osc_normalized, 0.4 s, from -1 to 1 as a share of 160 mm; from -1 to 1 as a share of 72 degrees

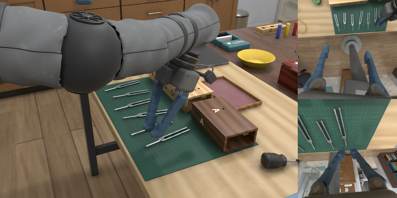R 509 -4 853, -39 -19 -90, 44 -90 0, 16. L 364 201 1124, 0 0 -100, 7 -100 0, 124. Camera 444 -571 1275, 8 85 -51, 99 -10 -1

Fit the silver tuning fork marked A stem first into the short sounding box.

[0.009, 0.010, -0.034, 0.000, 0.000, 0.000, 0.73, 0.000, 0.000, 0.000, 0.000, 0.000, 0.000, -1.00]
